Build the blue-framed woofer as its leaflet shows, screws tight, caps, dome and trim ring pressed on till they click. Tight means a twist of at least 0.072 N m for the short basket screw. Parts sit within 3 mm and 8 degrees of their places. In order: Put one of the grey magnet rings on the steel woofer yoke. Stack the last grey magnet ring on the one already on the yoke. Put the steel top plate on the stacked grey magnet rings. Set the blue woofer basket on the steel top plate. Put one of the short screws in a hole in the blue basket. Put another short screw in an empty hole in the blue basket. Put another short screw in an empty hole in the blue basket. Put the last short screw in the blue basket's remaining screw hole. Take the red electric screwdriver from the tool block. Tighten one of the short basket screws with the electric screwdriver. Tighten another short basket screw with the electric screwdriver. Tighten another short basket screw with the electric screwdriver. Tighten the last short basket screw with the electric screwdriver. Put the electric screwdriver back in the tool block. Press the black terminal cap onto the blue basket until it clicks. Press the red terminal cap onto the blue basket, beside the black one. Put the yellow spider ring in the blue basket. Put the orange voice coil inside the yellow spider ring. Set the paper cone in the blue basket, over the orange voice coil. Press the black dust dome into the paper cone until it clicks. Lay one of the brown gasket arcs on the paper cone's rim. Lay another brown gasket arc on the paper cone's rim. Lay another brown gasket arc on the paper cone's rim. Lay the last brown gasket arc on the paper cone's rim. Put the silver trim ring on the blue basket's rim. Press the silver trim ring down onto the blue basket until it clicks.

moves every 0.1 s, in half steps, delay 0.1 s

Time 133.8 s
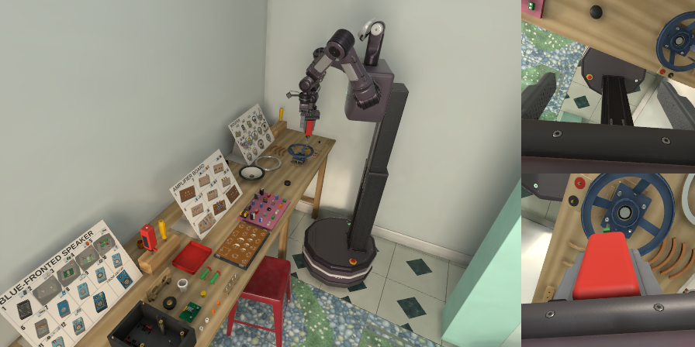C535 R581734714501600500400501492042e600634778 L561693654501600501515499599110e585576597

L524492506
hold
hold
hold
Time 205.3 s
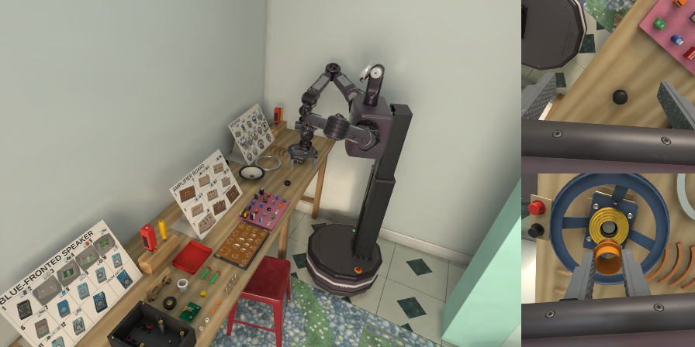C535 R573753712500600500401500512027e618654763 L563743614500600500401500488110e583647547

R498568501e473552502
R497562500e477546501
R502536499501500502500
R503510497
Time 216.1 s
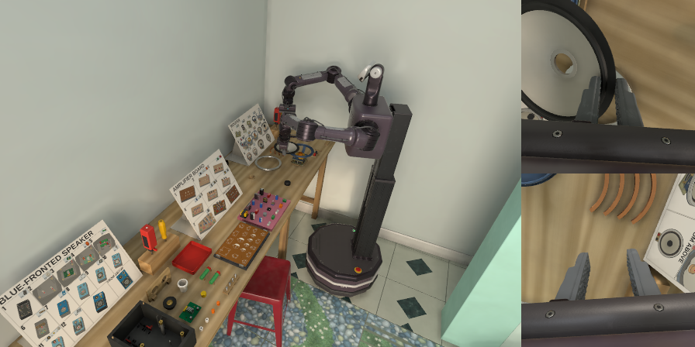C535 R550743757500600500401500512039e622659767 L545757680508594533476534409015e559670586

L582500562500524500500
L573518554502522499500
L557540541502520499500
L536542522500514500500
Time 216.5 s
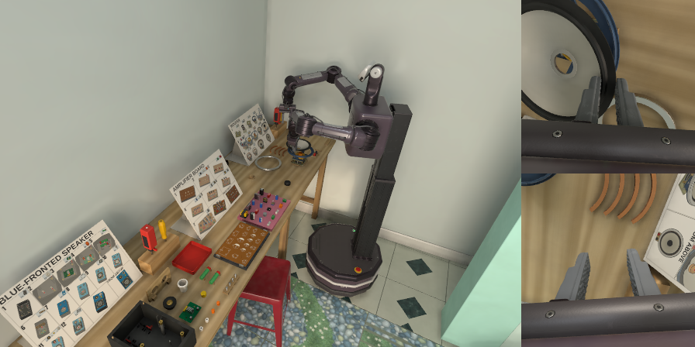C535 R550743757500600500401500512039e622659767 L562759694514594531461534415015e560671599

L515520506
hold
hold
hold
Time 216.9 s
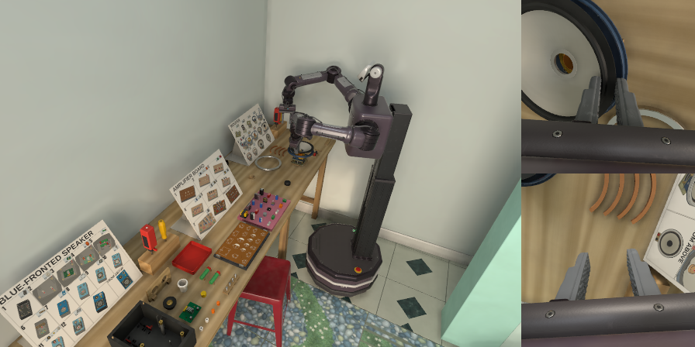C535 R550743757500600500401500512039e622659767 L565764695516594530457534416015e560674603

L500506500
L498512501
L500516500
L502514499498500501500
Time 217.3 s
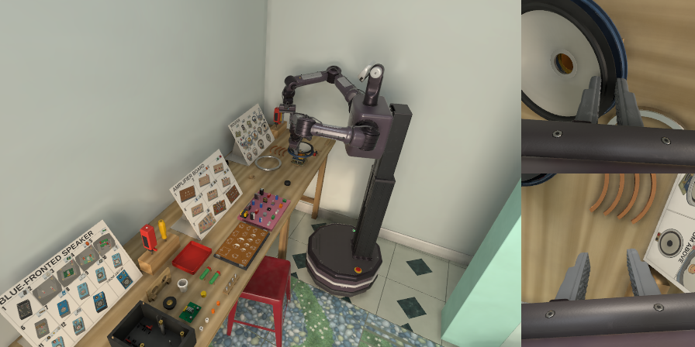C535 R550743757500600500401500512039e622659767 L565766696516594530457534416015e560675604

L503512497494500505500
L503506497489500506500
L503502500491500505500
L503500500497500503500
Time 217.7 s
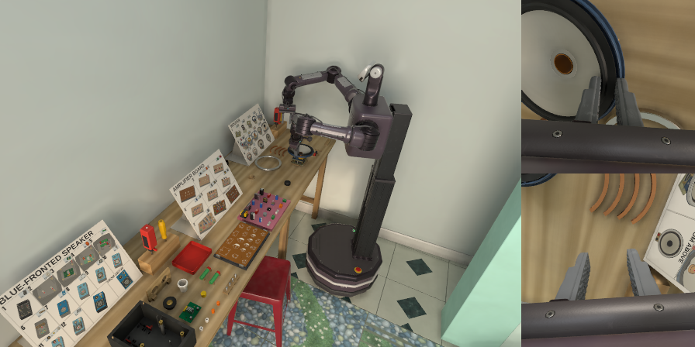C535 R550743757500600500401500512039e622659767 L565768696513596525456528414015e561675608

L500498497
hold
R502498496500500500517 L502498496500500500511
hold
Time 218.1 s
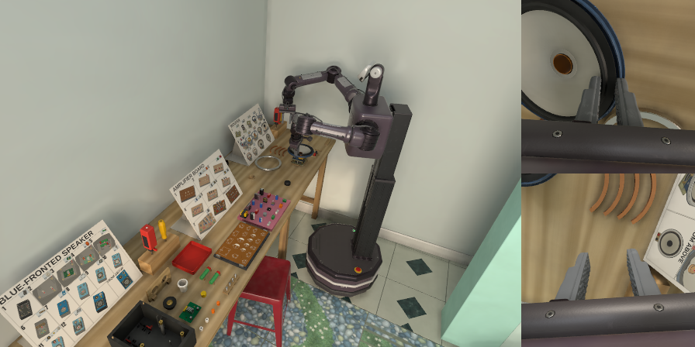C535 R550743757500600500401500512039e622659767 L565768696512596524456527414015e561675609

hold
L502498499
hold
hold
R502500493500502500500 L503496497
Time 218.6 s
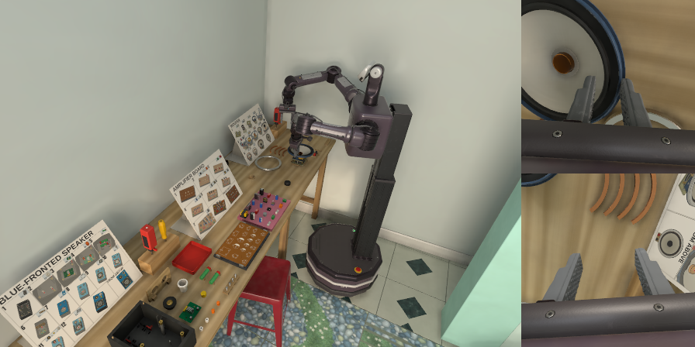C535 R550743757500600500401500512056e622659767 L565768696512596524456527414026e561675609

R502506462500510500500 L503488497
R500514428500520500500 L502476493
R499520408500526500500 L500462472498500501500
R499522402501528502500 L498456444497500503500
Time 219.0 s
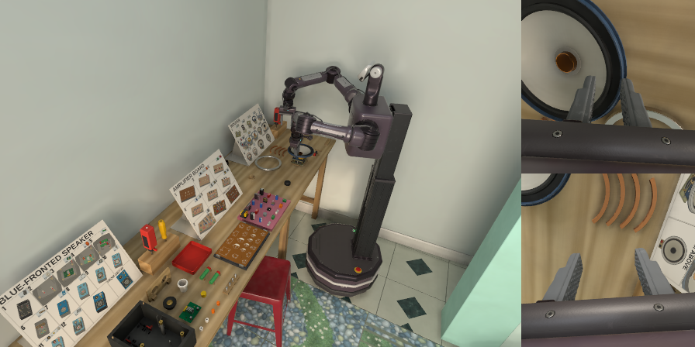C535 R549745749500600499402500520056e620660766 L565766696512596524456527414026e561673608

R500522399501528502500 L496466420494500502500e496466441
R500520399500528500500 L497482402493500504500e497474430
R501520401499528498500 L496496397493500504500e499484426
R501522401500528500500 L496502397493500504500e503486425
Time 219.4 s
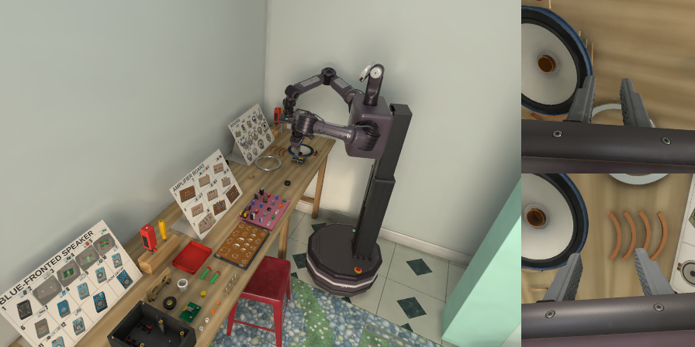C535 R549750728500600500408500540056e611661762 L564759680510597521456523413026e560666595

R499522402498528501500 L497504396493500504500
R499522402498528501500 L497504396494500502500
R501522401500528500500e444508448 L497506396493500501500
R500522399500528500500e445494437 L496504397493500504500
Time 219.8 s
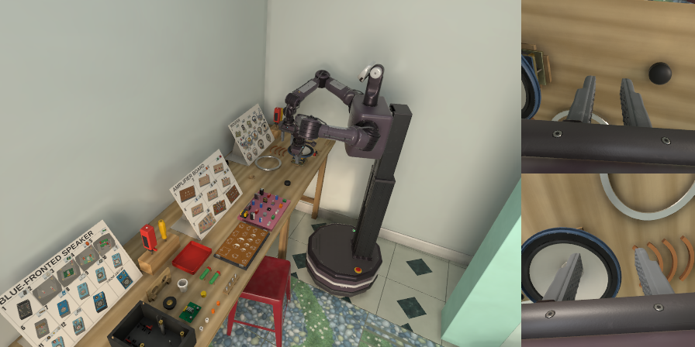C535 R549755706500600500419500559056e600663754 L563760657507598516455517412026e562664577

R498520400500528500500e447494430 L496504397493500504500
R499520402500528500500 L497504396493500504500
R501522401498528501500 L497504399493500504500
R501522403498528501500 L495504400493500504500e539498431
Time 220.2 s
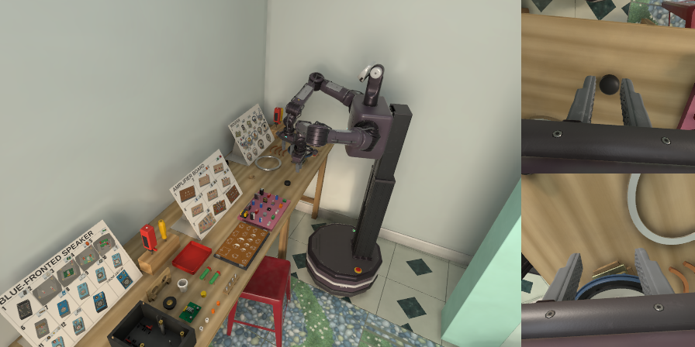C535 R548760684501600500434500575056e589663739 L561761634505599511455512411026e568663559

R499522405500528500500 L497504399493500504500e545500432
R499524405500528500500 L497504399493500504500e549506434
R500530406498528501500 L497504399493500504500e553510435
R501536413500526503500 L497504402493500504500
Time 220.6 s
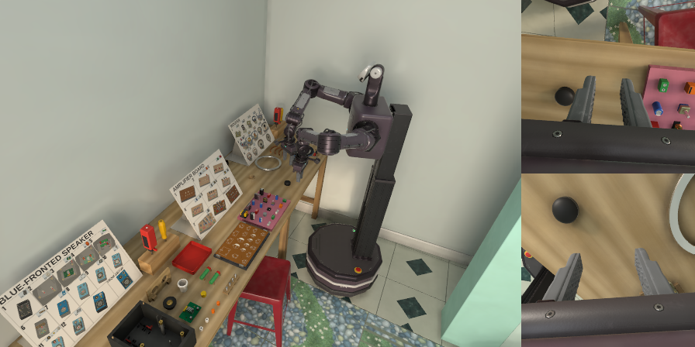C535 R548766662501600500452500588056e580669722 L560762612502600506455506411026e579664543

R502550433501522502500 L496502404491500502500
R501560457500518500500 L496502417493500501500
R502540483498510501500 L499502452496500501500
hold
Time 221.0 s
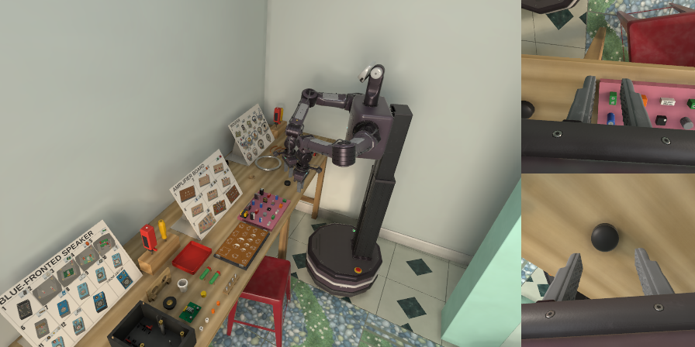C535 R548777647501600501468499595056e577679708 L559763590501600501455501411026e592668530

R501498504
hold
hold
hold
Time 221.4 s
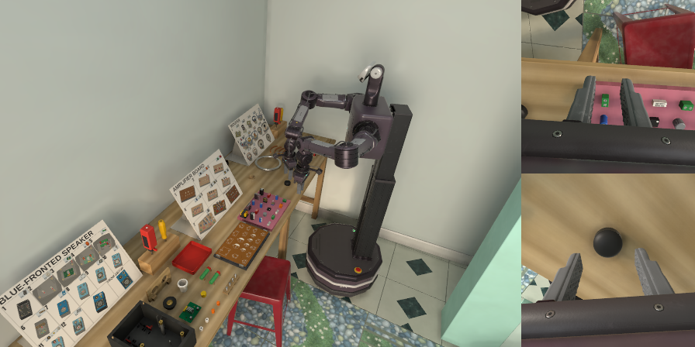C535 R547778646500600500469500595056e577680707 L559763589500600500455500411026e593669529

R504498502
hold
hold
hold
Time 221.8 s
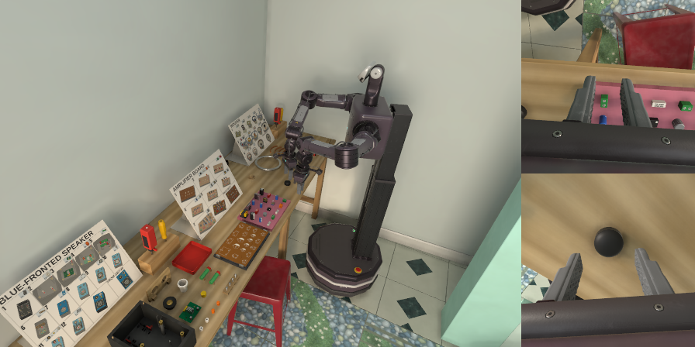C535 R548778646500600500469500595056e577680708 L559763589500600500455501411026e593669529

L503498500
hold
R504514502
R504544502
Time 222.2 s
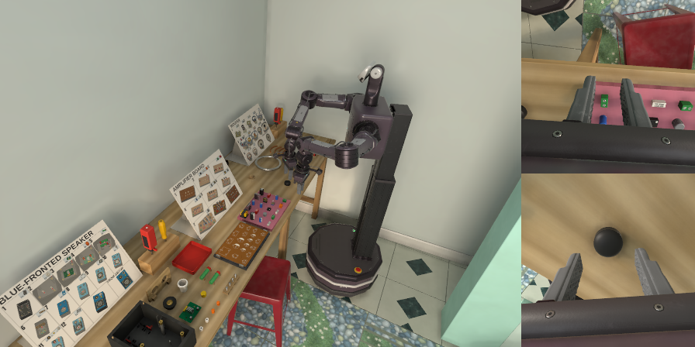C535 R548778646500600500469500595056e577680708 L559763589500600500455500411026e593669529

R503560503
R503552503
R504532502
R504512502
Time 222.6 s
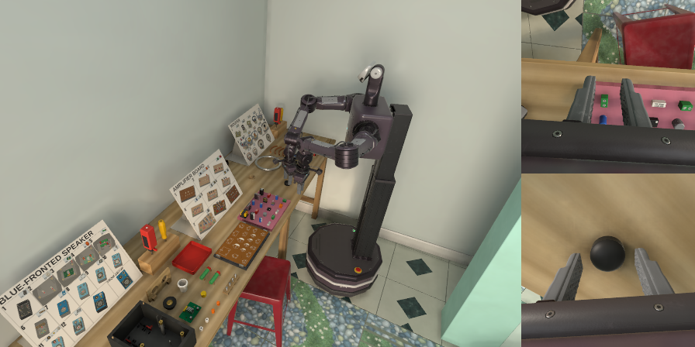C535 R548789646500600500469500595056e577686706 L559763589500600500455500411026e593669529

hold
hold
hold
hold
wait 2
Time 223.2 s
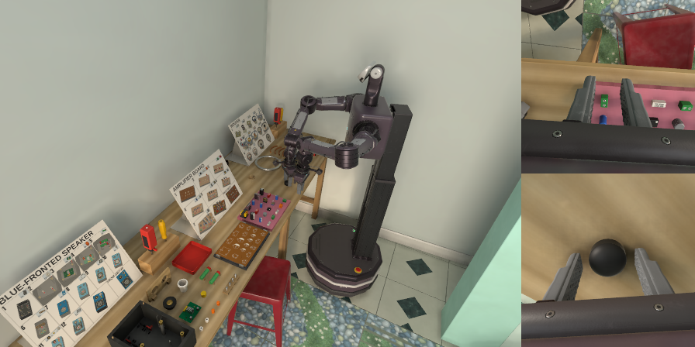C535 R548791646500600500469500595056e577687706 L559763589500600500455501411026e593669529

R503498503
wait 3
R501498502499500498472
hold
hold
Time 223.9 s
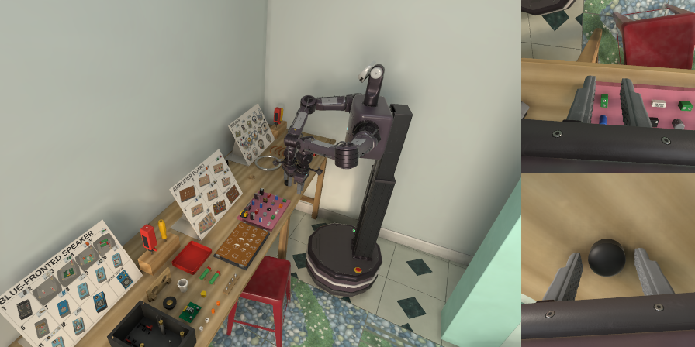C535 R548791647500600500469500595056e577687706 L559763589500600500455500411026e593669529

hold
hold
hold
hold
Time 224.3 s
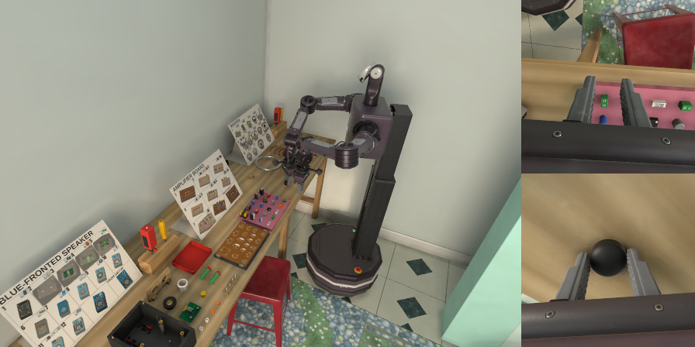C535 R548791647501600500469500595039e577687706 L559763589500600500455500411026e593669529

hold
R501496502
R501488502
R501466502501502502500
R504436502501504502500
